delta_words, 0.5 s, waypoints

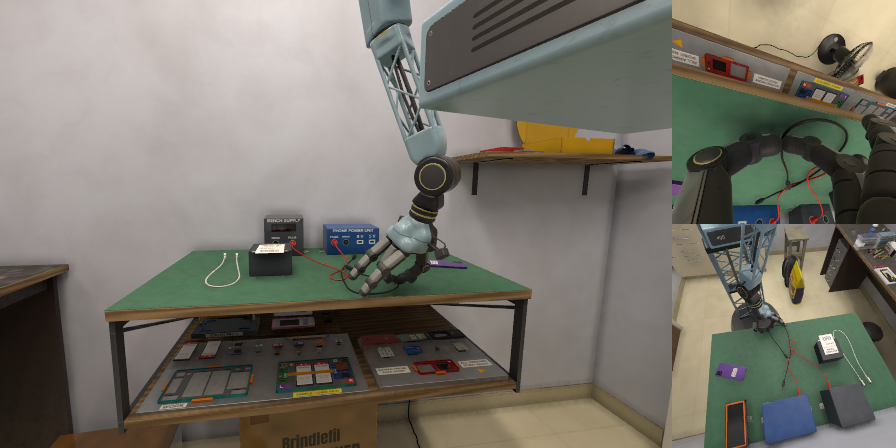R 151 234 729, -24 93 27, -90 -11 -43, 0, tips 0 -14 158, 30 106 170, 0 6 161, -30 107 170. Camera 1076, 0 12 99, 100 -1 0

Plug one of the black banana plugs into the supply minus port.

R right 18 down 5 near 2 tipaway 0 open 1t500503498i500500500m500495497r500500499
